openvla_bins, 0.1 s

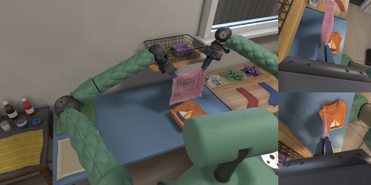R 398 -155 1110, -33 81 48, 38 59 -72, 6. L 203 -101 1050, 55 47 68, 38 59 -71, 4. Base. Camera 1714, -1 -77 -64

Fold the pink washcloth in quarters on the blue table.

128 128 128 128 128 128 17 128 128 128 128 128 128 0 128 145 128
